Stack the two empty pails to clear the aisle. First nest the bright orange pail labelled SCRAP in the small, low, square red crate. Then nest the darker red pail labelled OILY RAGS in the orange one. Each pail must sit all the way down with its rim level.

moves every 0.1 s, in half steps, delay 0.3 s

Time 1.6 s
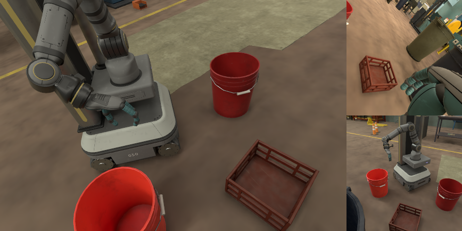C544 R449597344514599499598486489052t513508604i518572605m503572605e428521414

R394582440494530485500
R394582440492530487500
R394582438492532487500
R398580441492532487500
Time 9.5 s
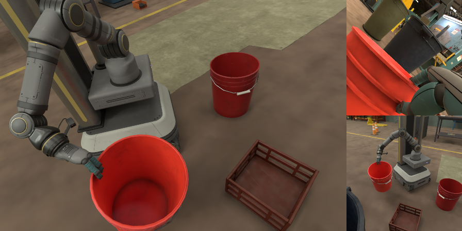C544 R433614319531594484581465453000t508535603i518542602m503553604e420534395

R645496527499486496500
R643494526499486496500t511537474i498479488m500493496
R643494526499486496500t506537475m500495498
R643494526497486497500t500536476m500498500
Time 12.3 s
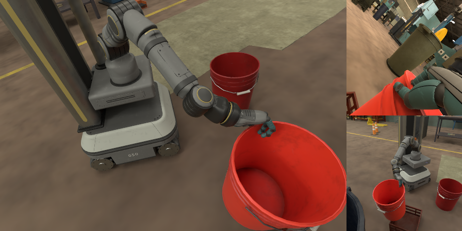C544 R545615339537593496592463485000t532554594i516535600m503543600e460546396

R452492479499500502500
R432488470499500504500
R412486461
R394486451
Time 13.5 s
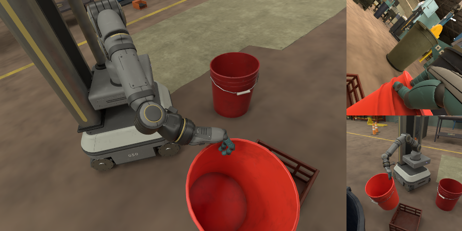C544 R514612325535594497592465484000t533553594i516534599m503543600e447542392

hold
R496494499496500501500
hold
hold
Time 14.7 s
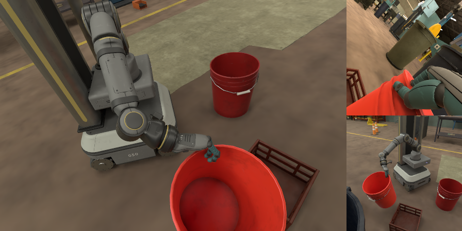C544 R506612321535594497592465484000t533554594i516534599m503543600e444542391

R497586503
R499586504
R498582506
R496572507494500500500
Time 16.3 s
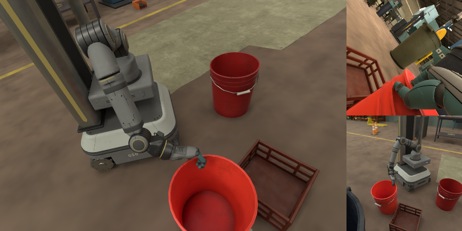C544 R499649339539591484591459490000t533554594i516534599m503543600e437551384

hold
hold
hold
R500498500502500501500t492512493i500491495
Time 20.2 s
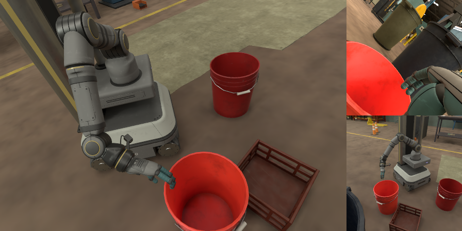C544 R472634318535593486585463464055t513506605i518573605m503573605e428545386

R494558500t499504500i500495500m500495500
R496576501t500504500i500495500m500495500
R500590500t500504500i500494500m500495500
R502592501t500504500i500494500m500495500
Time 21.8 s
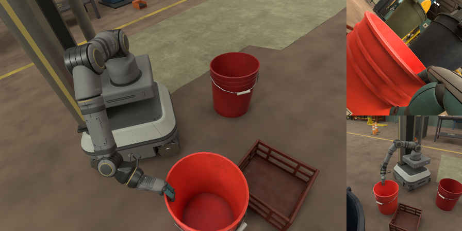C544 R472659317535593485585462464014t513526605i518552606m503552606e426563378

hold
Rt500503501
Rt500502500i500498500
Rt501509496i499491497m500496498
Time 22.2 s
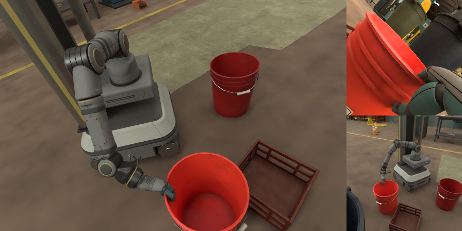C544 R472659317535593485585463464008t513532604i518553606m503553606e426563378

Rt502522488i499483493m500491496
R498498499t505532478i499477488m501487494
R500490500t506533478i499479489m501487494
R500472500
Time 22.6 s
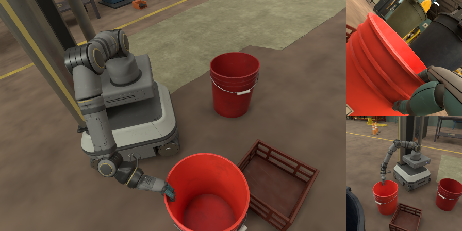C544 R472659317534593485585463464004t513535604i518550605m503552605e426563378

R500450500t505528482i499482491m500489495
R500426500t507532478i499481490m500489495
R502410501t507533477
R502408501t508534476i498484491m500489494
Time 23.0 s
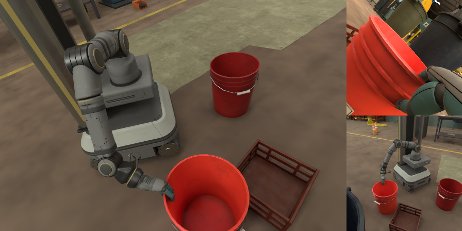C544 R472659318533593486586464464000t512537603i517546604m504550604e426563378

R502412501t509534477i498485492
R500434500
R500456500
R500476500
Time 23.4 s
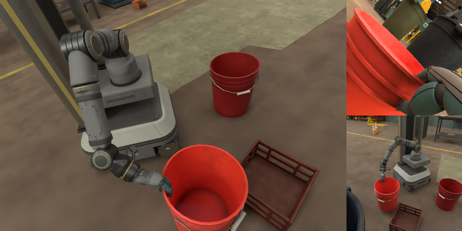C544 R472647317532594485586465464000t510536603i518543603m504550605e427553382

hold
Rt511534477
hold
hold
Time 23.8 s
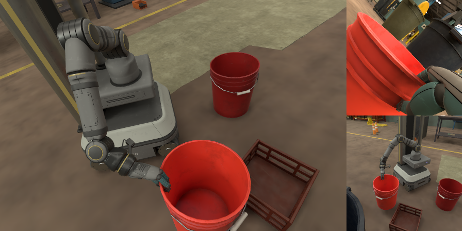C544 R472639317532593485586464464000t510536603i517544603m503550605e427548384

R500492500500500494500
R502484501501500492500
R504466501
R508444503
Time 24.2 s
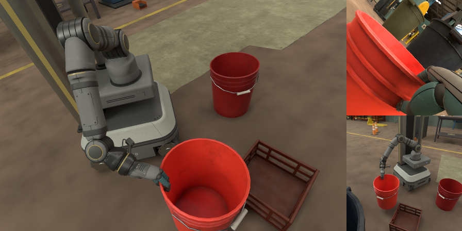C544 R472639317532594486586465464000t510536603i517544603m503550605e427548385

R515418505500498494500t512534476m501487493
R525400507
R542394512499496496500
R558400516499494496500
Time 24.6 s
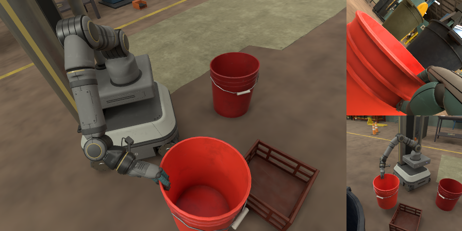C544 R472636317533593486586464464000t510536603i517544603m503550605e427546386

R579420523499492496500
R596442527499490496500
R614464533500490494500
R625480537500488494500
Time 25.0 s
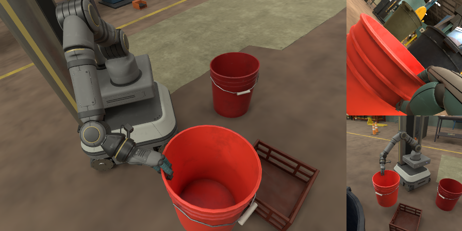C544 R477621319533593486587464465000t511536603i517544603m502549604e430538392

R633490537500488494500
R637494539499488496500
R639494539499488496500
R638494541499488496500
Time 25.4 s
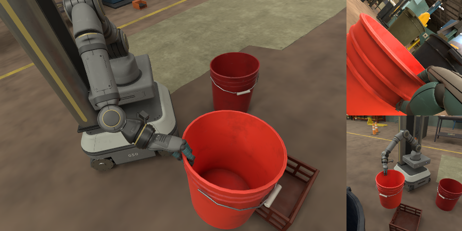C544 R493615323534593488588464470000t511536603i517544603m502549604e435535395

R636494541500486494500
R632494539500488494500t512534477
R623494536500488494500
R611494534500490494500
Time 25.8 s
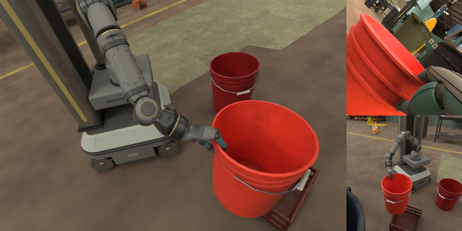C544 R512615329534593490590464475000t511536603i517544603m502549604e443537395

R594494528500492494500
R579494523500492494500
R560494516
R542492512
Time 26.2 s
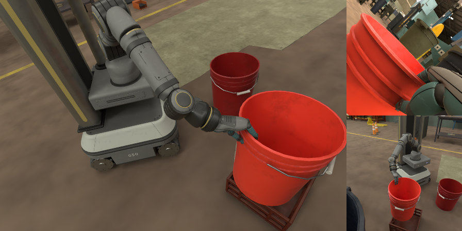C544 R534615335535593493592464482000t511536603i517544603m502549604e452542395

R525494507500498494500t513535477i499486493
R514492503
hold
hold
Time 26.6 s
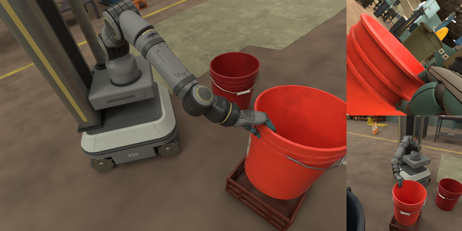C544 R544615338535593494592464485000t511536603i517544603m502549604e458546395

hold
hold
R500494500
hold
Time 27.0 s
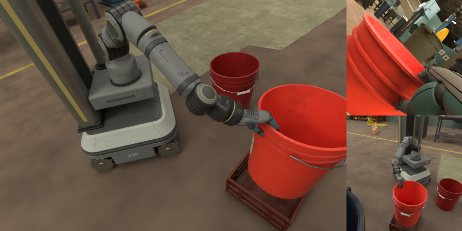C544 R547615339536593494592464485000t512535603i518544603m502549604e459546395

R499494502
R497494503
R494494506
R491498507
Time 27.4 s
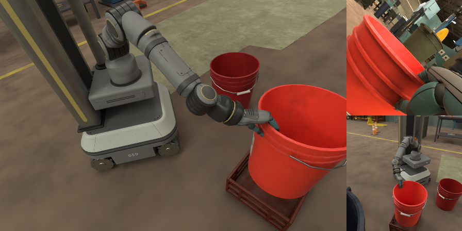C544 R547615339536593494592464485000t512535603i518544603m502549604e459546395

R489504509
R489514507
R492530506t512535476m502487492
R495548502
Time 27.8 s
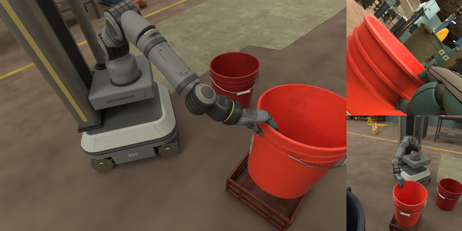C544 R546615340536593494592464485000t512535603i518544603m502549604e458545396

R497568501
R494588500502500494500
R487606494505500491500
R482616490506500487500t512536475
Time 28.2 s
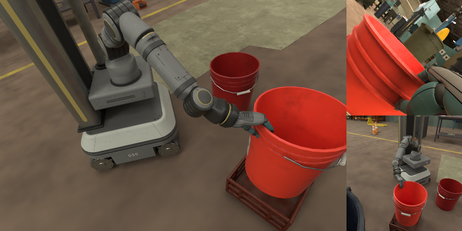C544 R545619341536593494592464485000t512535603i518544604m504549604e457546394

R482620490
R487610494504500489500
R492596497
R496576499
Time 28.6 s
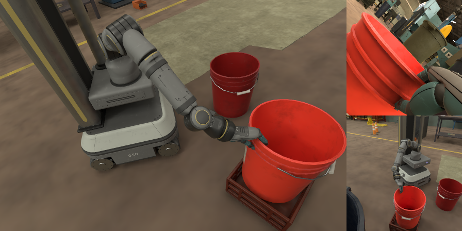C544 R544632340536593495592463485000t513535603i518544603m505549604e457555389

R498558499
R500538500
R503522499
hold
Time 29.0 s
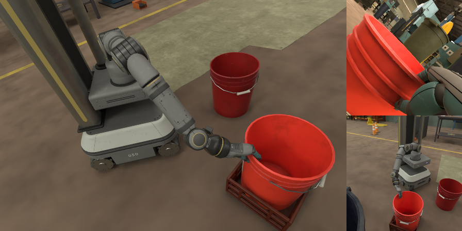C544 R542652339539592496591461484000t513535603i518544604m505549604e457568385

hold
hold
R499506502
Rt512535475m499486491
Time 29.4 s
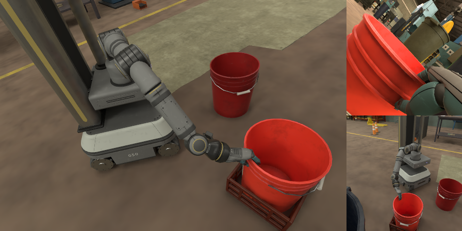C544 R542656339540592496590460485000t513536603i518544604m505549604e458573384

hold
hold
Rm496485491
hold
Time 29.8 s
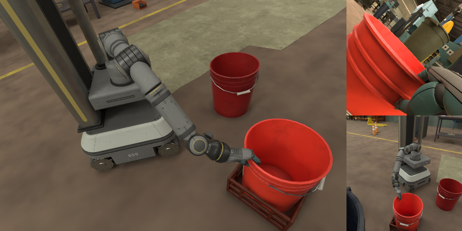C544 R542656339540592496590460485000t513536603i518545604m506549604e458573384

hold
Rt513535475m499486491
hold
hold
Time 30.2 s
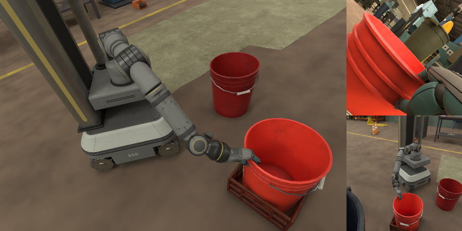C544 R542656339540592496590460485000t513536603i518545604m505549604e458573384

Rm501487492
hold
hold
hold
hold
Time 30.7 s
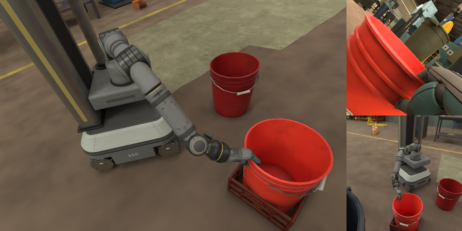C544 R542656339540591496590460485000t513536603i518545604m502549604e458573384

hold
hold
hold
hold
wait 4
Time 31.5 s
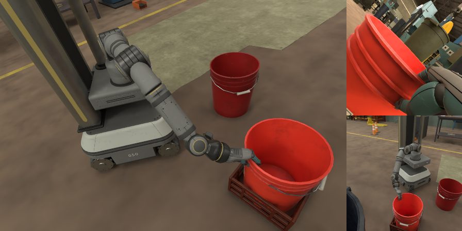C544 R542656339540591497590460485000t513536603i518545604m502549604e458573384

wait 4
R498506499499502502500t509523488i499491496m502491495
Rt502504498i500498499m500498499
Rt500499500i500501500m499501500
R496506501t500498500i500501500m499501500
R494506500t501498500i500502500m500502500
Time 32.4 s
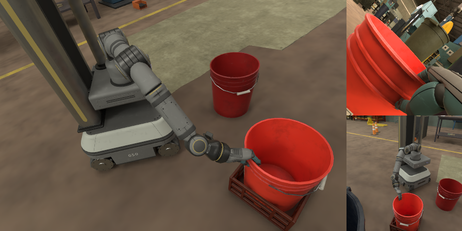C544 R542656339540592497590460485000t513536603i518545604m503550604e458573384

R491504501t501498500i500502500m500502500
R491496501t501490500i500508500m500508500
R493480502t501481501i500516501m500515500
R496450501t500480501i500524500m501518500
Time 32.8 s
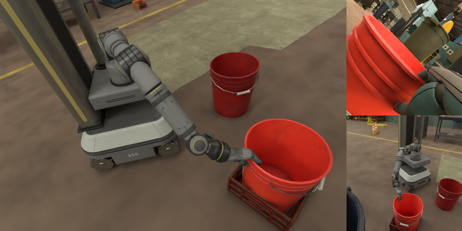C544 R542656339540592496590460484005t512533603i518548604m502552604e458573384

R498418499t500481501i498526499m501517501
R500390500i499511499m501509500
R500376500i500501500m501502500
R501382504499498502500i500495501
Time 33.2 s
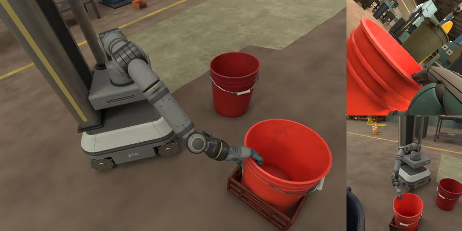C544 R541653339540592496590460484041t512515604i519568605m502569605e457570384

R500398513500496500500i500497501
R502428530500490500500
R504456550500482500500
R508478581499474502500
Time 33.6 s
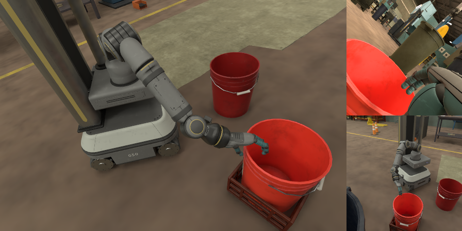C544 R541635339540592496590460484055t512506605i518574605m503573605e455557387

R510490605499468502500
R513496627499464502500
R514498638500462500500
R514500642500462500500
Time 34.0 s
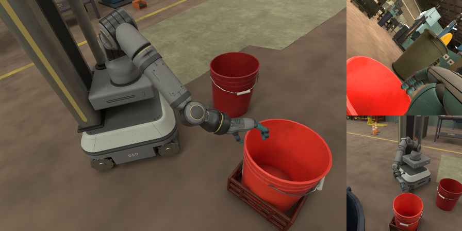C544 R542627348540592499592460493055t512506605i518573605m504573605e454549391

R514500644499462502500
R513500646499462502500
R515500647499462502500
R513502646499462502500
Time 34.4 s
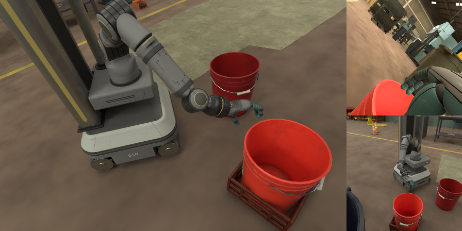C544 R544627369539592506591461511055t512506605i518573605m504573605e454544394

R515504647500462500500
R513510646500462500500
R515512647500462500500
R514516644499462502500
